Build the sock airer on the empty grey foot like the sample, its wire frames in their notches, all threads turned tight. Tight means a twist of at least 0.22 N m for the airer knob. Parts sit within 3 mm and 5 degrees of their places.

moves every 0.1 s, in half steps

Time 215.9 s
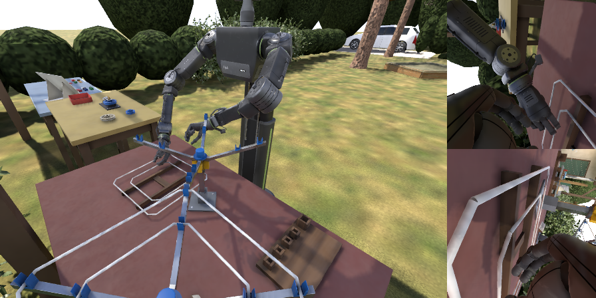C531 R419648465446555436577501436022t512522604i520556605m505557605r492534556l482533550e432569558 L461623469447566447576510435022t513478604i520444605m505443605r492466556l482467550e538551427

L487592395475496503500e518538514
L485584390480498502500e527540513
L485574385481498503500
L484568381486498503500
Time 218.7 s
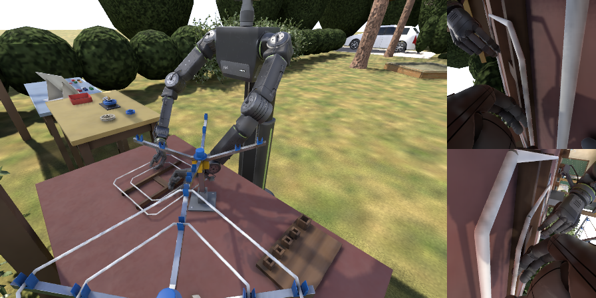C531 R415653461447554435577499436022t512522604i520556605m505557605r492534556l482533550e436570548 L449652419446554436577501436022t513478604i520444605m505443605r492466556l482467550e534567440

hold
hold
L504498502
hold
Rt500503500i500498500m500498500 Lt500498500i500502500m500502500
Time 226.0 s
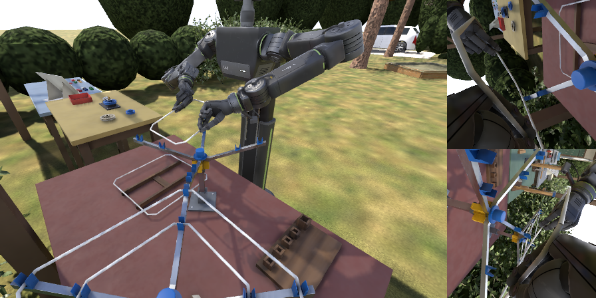C531 R457570441439555443568499427000t512535604i520541605m505542604r492536547l482535543e431565547 L487570396439554442569500427000t512468604i519460605m505463603r491464547l482465543e591509422

R576530427 L570532425e531536509
R556526449 L552526448e521530507
R537520468e523498464 L533516468e512522503
L516508487
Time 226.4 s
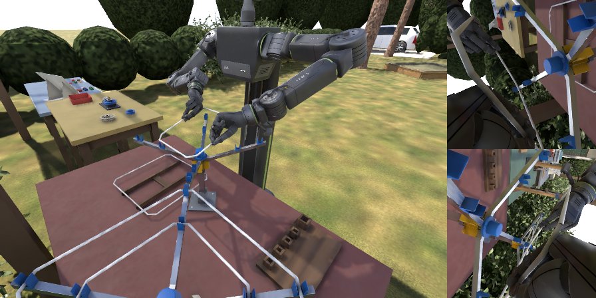C531 R466574432438554443568500426000t512535604i520541605m505542604r492536547l482535543e439568536 L495574386438554443569501427000t512468604i519460605m505462603r491464547l482465543e596514423

Rt501513495
hold
R502500501
hold
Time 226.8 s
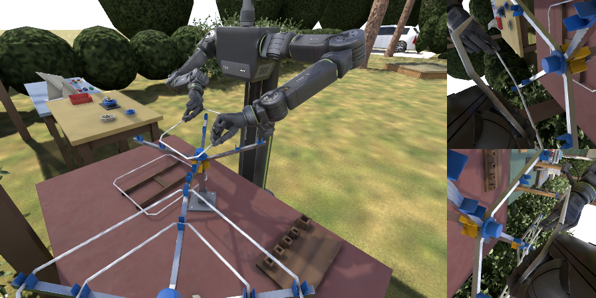C531 R466575432438554443568500427000t512536604i520541605m505542604r492536547l482535543e439567535 L496574386439554442569500427000t512467604i519460605m505462603r491464547l482465543e596515424

R502502501
R501510503 L500508504
R501520503 L498518504
R501530503 L498528504
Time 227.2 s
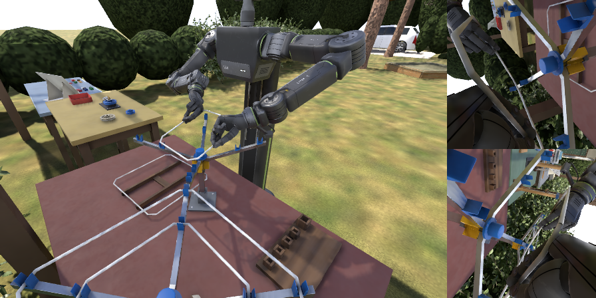C531 R466576432438554443568500427000t512536604i520541605m505542604r492536547l482535543e439567535 L496576386439554442569500427000t512467604i519460605m505462603r491464547l482465543e596515423

R501534503 L498530504
R501536503 L500532504
R503534503 L502532505
R505536504 L504532506
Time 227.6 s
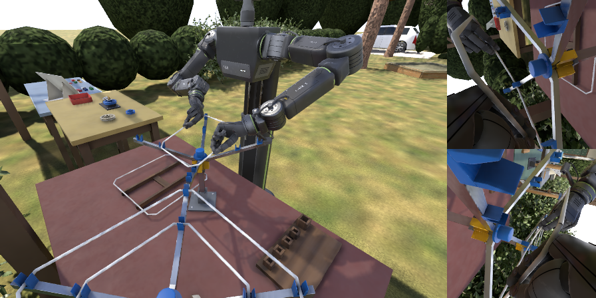C531 R467582432438554443568500427000t512536604i520541605m505542604r492536547l482535543e441570537 L496582386439554442569500427000t512467604i519460605m505462603r491464547l482465543e594518423

R507536505 L505532509
R505536504 L503532508
R505534504 L502530505
R503532503 L500528504
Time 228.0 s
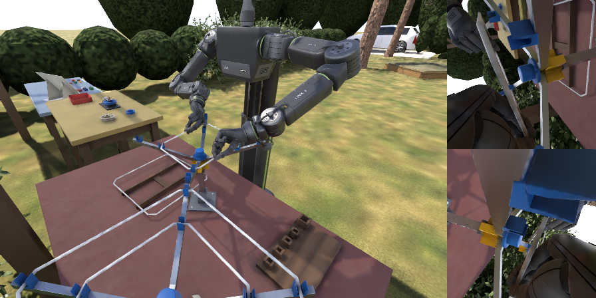C531 R467588432438554443568500427000t512535604i520543606m504542603r492536547l482535543e443572538 L496588386439554442569501427000t512468604i520459605m505463603r491464547l482465543e594522422

R501530503 L500526504
R501522503 L500518504
hold
hold
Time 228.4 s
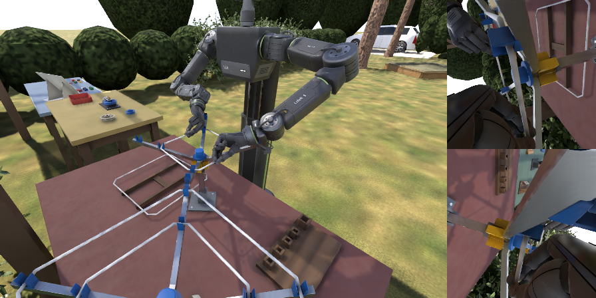C531 R467591432438554443568500427000t512535604i521544606m504541603r492536547l482535543e444574539 L497591386438554442569501427000t513468604i520458605m505463603r491464547l482465543e593524422

R501504503i497490496m501503502
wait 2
R499502502 L497498503
R497502501 Lt500489496i498507497
R496502500 L495500502
hold
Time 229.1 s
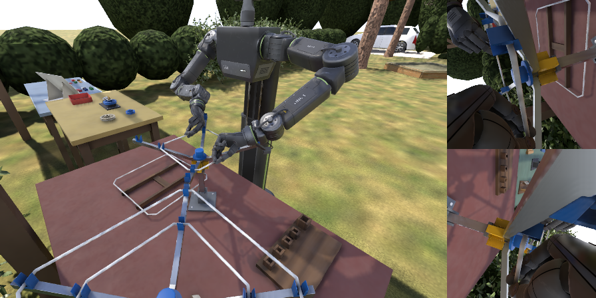C531 R467591432438554443568500427000t513535604i522543606m505541603r492536547l482535543e444574539 L496591386439554442569501427000t513468604i520458605m505463602r491464547l482465543e593524422

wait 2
Rt500511496i496491497m500502502 L499498502t500491497i499505498m500499501
Rt500504499i498497499m500501501 Lt500497499i499502499m500499500
Rt500499500i500500499m500501500 Lt500501500i500499500
Rt500499500i501501500m500502500 Lm500499500
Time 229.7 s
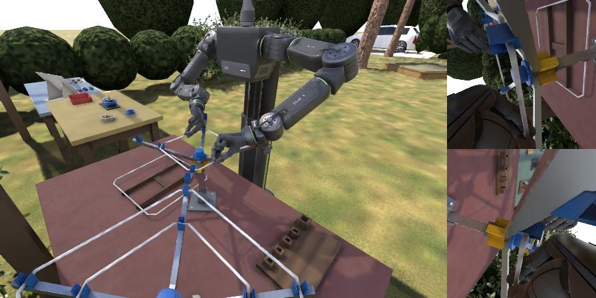C531 R467591432438554443568500427000t513532605i521544606m505540602r492536547l482535543e444573539 L496591386438554442569501427000t513469604i520457605m505462602r491464547l482465543e592524422

R500502504t500499500i501502500m500504501 Lt500502500i500498500m500498500
Rt500499499i500503499m500505501 Lt500503500i500498500m500497501
Rt500496499i500507499m501509502r500500501l500500501 Lt499506500i500494500m501492501r500500501l500500501
Rt500490499i500514498m501518503r500500503l500500502 Lt499511500i500486499m501481502
Rt500490500m501522503r500499503l500499503 Li500487500m501477502r500502505l501501504
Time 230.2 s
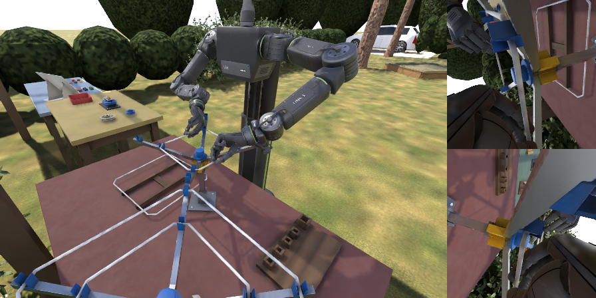C531 R467591432439554443568500427007t513528604i521550605m505546602r492536548l482535543e444574539 L496591386439554442569501427009t513474604i520451605m505455603r492464548l481465544e592524422

Ri499508500m501522503r500498505l501498505 Lt500505500i500491500m500483502r500501503l500501503
Rm500506501r500499503l500499503 Lm500495501r500502504l501502503
Rm500497501r500500503l500500503 Lr500502503l501501503
Rm500494500r500500503l500500501 Lm500503500r500501503
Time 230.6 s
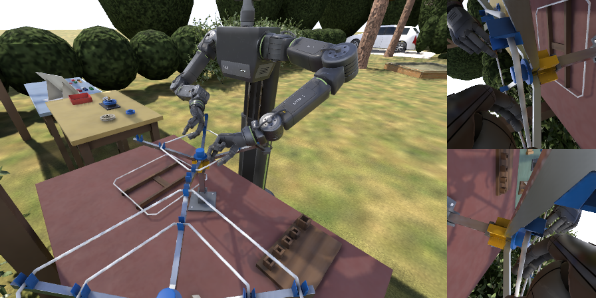C531 R467592432439554443568500427027t513521604i521558605m506563605r492534552l482533548e444574539 L496591386439554443569501427026t513480604i520442605m506440605r492467552l482467547e592524422

Ri499500500m500496500r500500502l501499502
Rl500500501 Ll500500501
Rr500500501l500500501 Lr500500501l500500501
Rl500500501
L500498504r500499501
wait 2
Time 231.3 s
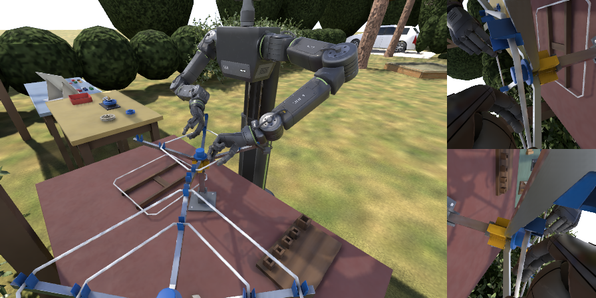C531 R467591432439554443568500427025t513521604i520558605m506559605r492534555l482533550e444574539 L496591386439554442569501427025t513479604i520442605m506442605r492466555l482467550e592524422

R498498504
L500498504
R498498506
R498498504
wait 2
R512488514t500494500i500506500m500505500 L510488513t500506500i500494500m500494500
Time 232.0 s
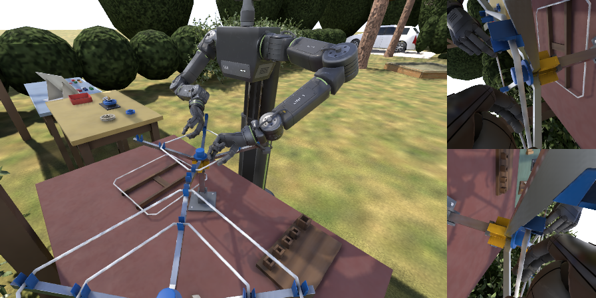C531 R467591432439554443568500427025t513521604i520558605m506559605r492534555l482533550e443573539 L496591386439554442569501427025t513479604i520442605m506442605r492466555l482467550e593524422

R522478524t500492500i500507500m500507500 L520478524t500508500i500493500m500492500
R529470534 L530470532
R524466532 L531466530
R494458519503502499500 L523462507501502498500e528492516
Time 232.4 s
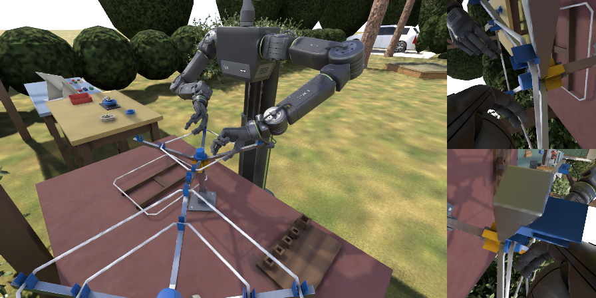C531 R471587436439554443568500427039t513513604i520565605m506565605r492534555l482533550e443574541 L500587390439554442569500427040t513487604i520435605m506434605r492466555l482467550e599522425

R457452504503504497500 L516460478
R414454494504504495500 L513468449
R385462496505504493500 L518484432503500499500
R368478506505504493500 L527514429
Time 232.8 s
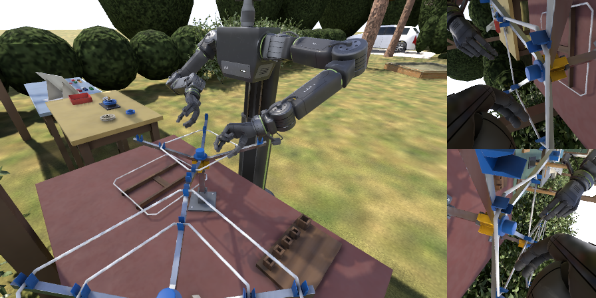C531 R462581436439557445567500426040t513513604i520565605m506566605r492534555l482533550e436568541 L502582385439555443568500427040t513487604i520435605m506434605r492466555l482467550e600521425

R364492515504504495500 L536542435501500498500
R366510525503502497500 L544572451
R368524532503502499500 L547594470
R373538540503502499500 L546610498
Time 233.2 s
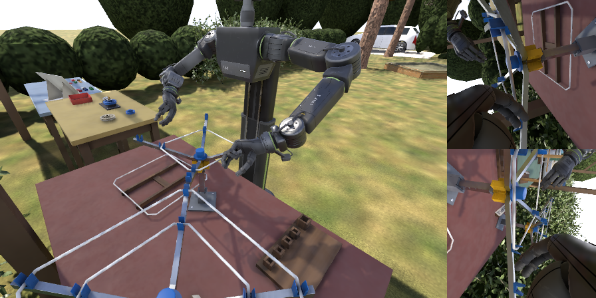C531 R439580438440560447566500425040t513513604i520565605m506566605r492534555l482533550e427561550 L508590374439556444568501426040t513487604i520435605m506434605r492466555l482467550e595524423

R377546546 L539616525
R383556553502502501500 L532610552497498501500
R389562558501504503500 L524600577
R396568563500504504500 L516586598
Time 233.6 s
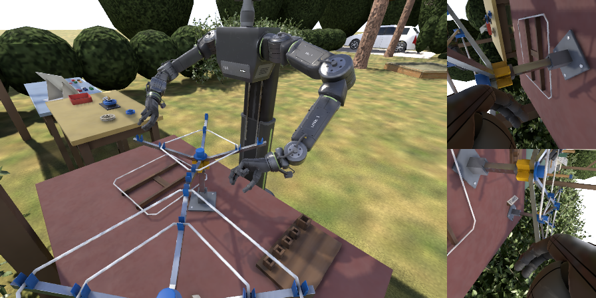C531 R416590447439560449565501424040t513513604i520565605m506566605r492534555l482533550e423557561 L515612380439555443568501427040t513487604i520435605m506434605r492466555l482467550e594533424

R403572568500504504500 L506570611
R411578574500504504500 L496552620
R418580578502504505500 L486534626499500502500
R426584584501504507500 L479516628
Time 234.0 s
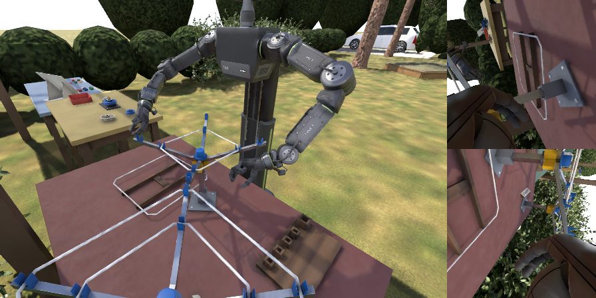C531 R400603459436559450563503422040t513513604i520565605m506566605r492534555l482533550e421555569 L515622399439555443569501427040t513487604i520435605m506434605r492466555l482467550e598538427

R435586588501504509500 L475504624
R448590593501506509500 L476494600500502500500
R462590597503508508500 L480490574
R481588598503508508500 L486490548
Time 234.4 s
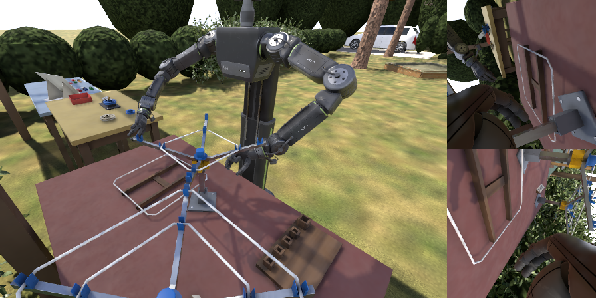C531 R390618475432556453560506421040t513513604i520565605m506566605r492534555l482533550e422556577 L512622417439554443569501427040t513487604i520435605m506434605r492466555l482467550e601540429

R495582595503508508500 L491492531
R507566577504508506500 L496496520
R509546556 L498496510
R509524530501504503500
